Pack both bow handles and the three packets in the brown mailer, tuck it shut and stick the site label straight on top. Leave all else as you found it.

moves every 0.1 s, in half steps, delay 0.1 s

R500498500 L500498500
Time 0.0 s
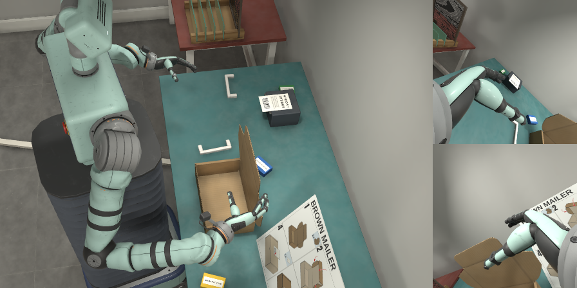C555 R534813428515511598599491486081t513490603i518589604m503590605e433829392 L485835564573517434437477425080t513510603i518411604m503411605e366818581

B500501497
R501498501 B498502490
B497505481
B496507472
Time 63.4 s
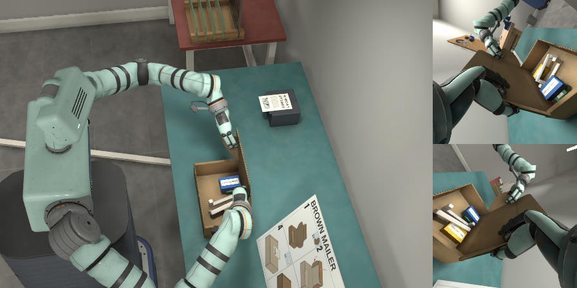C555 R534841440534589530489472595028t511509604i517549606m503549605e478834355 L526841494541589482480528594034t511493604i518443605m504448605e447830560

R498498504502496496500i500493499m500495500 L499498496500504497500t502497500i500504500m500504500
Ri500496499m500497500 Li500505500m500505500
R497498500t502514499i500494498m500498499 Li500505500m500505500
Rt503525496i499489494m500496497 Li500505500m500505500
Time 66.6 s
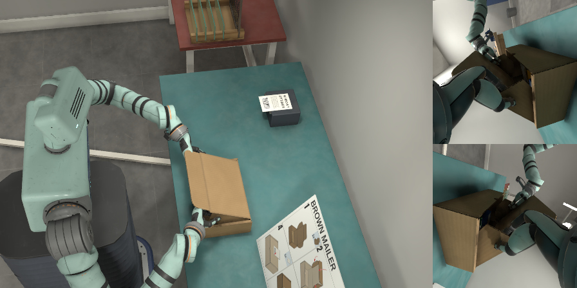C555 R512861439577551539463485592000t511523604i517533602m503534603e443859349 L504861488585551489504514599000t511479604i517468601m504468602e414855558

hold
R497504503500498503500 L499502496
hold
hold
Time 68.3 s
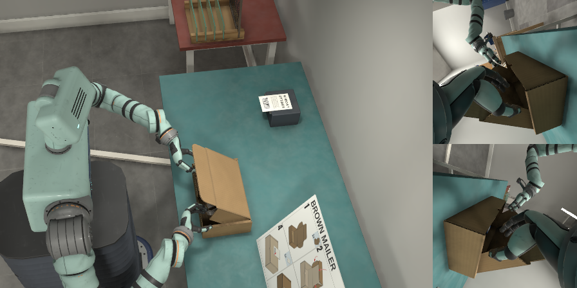C555 R501863436578548539462487592045t513505604i518563606m503563605e428861345 L493863486587548489506513599045t513495604i517437605m504438605e400857557

R462480459492498527500t500506500 L461488540497498508500t500494500m500498500
R476472454490498536500t500505500 L475486561497498511500t500495500
R486462453490500542500 L488482575494498514500e477418566
R493442457494506547500t500502500 L508478570491494522500
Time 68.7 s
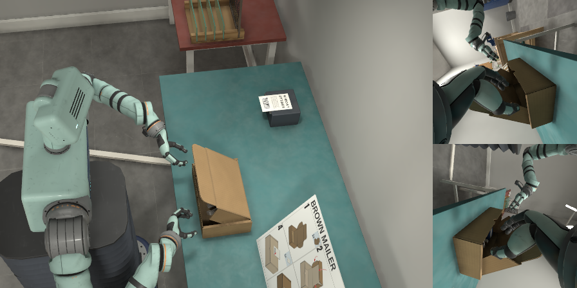C555 R493859428568563537463485592042t513511605i518565606m503566605e430853336 L485860495584553489504515599042t513489604i518435605m503435605e394849566

R500426467498514548500 L529474555489492529500
R509422483502518540500 L557472540486490535500
R518426499503520530500e560442491 L580472529483490540500
R522430509505522523500e557456502 L600476522482492545500
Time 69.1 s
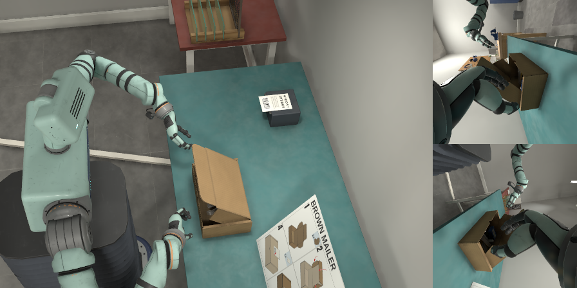C555 R492844421545584530481476595040t513513605i518565606m503566605e447831326 L494856508569571487493525597041t513488604i518435605m503435605e406832576

R523434519508522517500 L610484515482496545500
R523440525508522514500 L616492507483502540500
R523444528508524512500 L616498501485506536500
R523446530508524509500 L608504489488506531500
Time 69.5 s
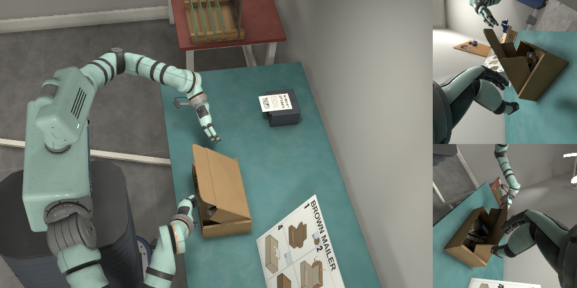C555 R497832425538588527499471596040t513513605i518565606m503566605e456825328 L515854511545586478483533593041t513488604i518435605m503435605e428830572

R524450535508524509500 L598510473491506528500
R527452540510526510500 L577518450492504521500
R530456543510528510500 L553526428495502513500
R528460550508528509500e565486560 L533532406498500507500
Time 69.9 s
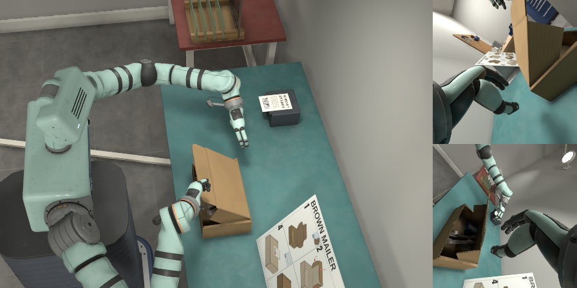C555 R504821433536590524520467592040t513513605i518565606m503566605e469818335 L536857505524591468480538590041t513488604i518435605m503435605e453828556

R531466559507530510500e568488573 L519534392501500504500
R537472572508538514500e573484590 L513536391
R544480585509544516500 L510534400
R540492583509542513500 L507528420500500500500
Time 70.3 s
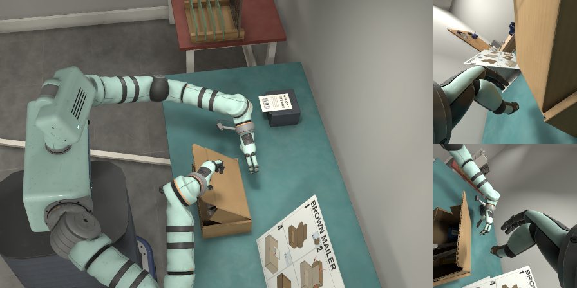C555 R512814446533592520545465582040t513513605i518565606m503566605e484813351 L543864483519592467479537590041t513488604i518435605m503435605e462831541

R532502575507540510500 L505520441
R526510563507536507500 L498510466
R522516553507530504500 L495500489
R520522547506528503500
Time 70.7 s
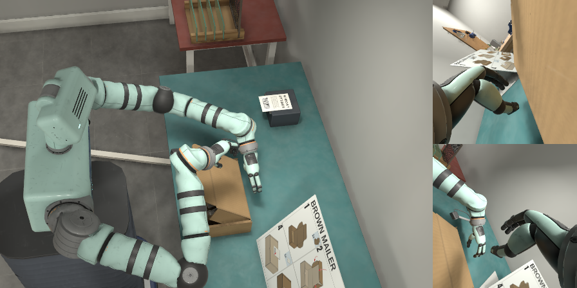C555 R520815462530594516571467562040t513513605i518565606m503566605e495810372 L545869470519592466479537590041t513488604i518435605m503435605e466833532

R517524539504528502500 L497498500
R509514522504518499500
R501506507
R497500500500500500500
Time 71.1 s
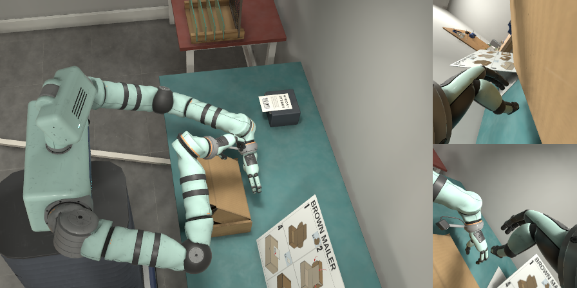C555 R524819470532594514582466547040t513513605i518565606m503566605e496812383 L544869470519592466479537590041t513488604i518435605m503435605e466833532

R497498497
hold
hold
hold
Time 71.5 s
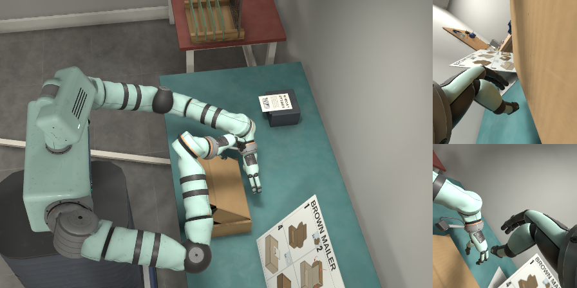C555 R524820470532594514581466547040t513513605i518565606m503566605e496812383 L544869470519592467478537590041t513488604i518435605m503435605e465833532

R497496500t500495500i500506500m500506500 L492508497t500495500i500505500m500505500
R494498500t500489500i500511500m500511500 L485518495
R479512495t500484500i500516500m500516500 L483522497500502500500i500505500m500505500
R461528493t500482499i500515500m500518500 L483520497t500496500i500503500m500503500
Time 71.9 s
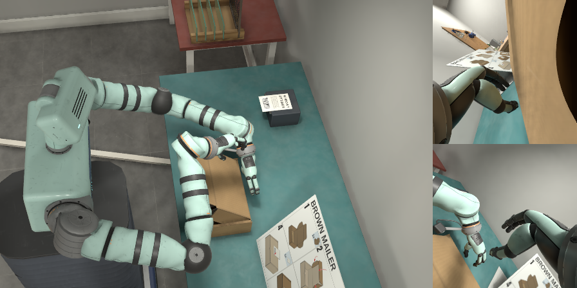C555 R523820470532594514581466547054t513506605i518573606m503573605e496812383 L543872469519592467479537590033t513484604i518439605m503439605e464835532

R445540491t500486498i500511499m500514500 L483516497i500502500m500502500
R438548490i500508498 L486510497t500499500m500501500
R438552490 L492504497t500491499i500507499m500504499
R442552491 Lt500499500i500501500m500501500
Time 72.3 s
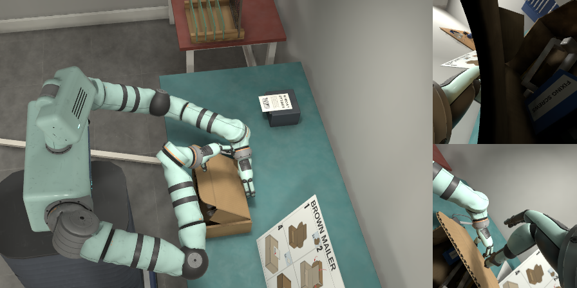C555 R510832468532594514581465547081t512491603i518586605m503589606e494821381 L540876469519592466479537590026t513481604i518442605m504441605e462838532

R451552491499502501500 Lt501492499i500505499m500503499
R461552493t501498500 Lt500502501i500497501m500498501
R466554496 Lt500503501
R469556496i500503499
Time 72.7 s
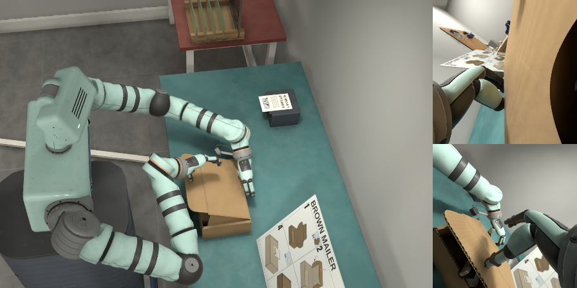C555 R502842466532594513582466546081t512491603i518586605m503589606e491828381 L540876469519592466479537590021t513477604i518444605m504442605e462838532

R473560495t501498499 Lt500503501
R477564496e482528484
R483564497e483522485 Lt501501500
R487560498e486518485
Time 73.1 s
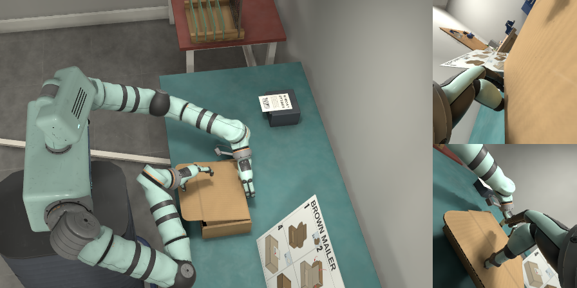C555 R497857466532594513582466546081t513490603i518588605m503589606e486836379 L540876468519592466479537590027t512481605i518442606m504441606e462837532

R493550498e490514490
R500540500501500499500t502499500e493508490
R506532500504500493500t502499500e496506490 Lt501500500
R508528500506500489500t502500500e496504490
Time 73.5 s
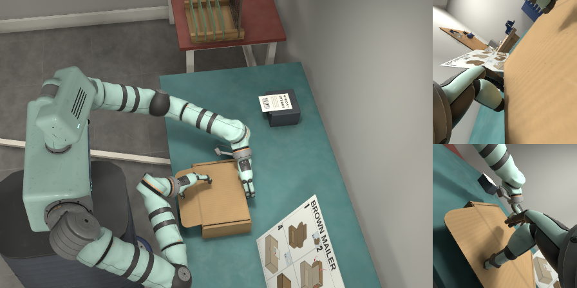C555 R496867466532594514582465546081t513488603i518588605m503589606e484840377 L540876468519592466479537591027t512481605i518442606m504441606e462837532

R514522500509500480500t501501500 L497498500t501499500
R517512501511500476500t501502500
R508506500506500483500t500504501
Rt500506501
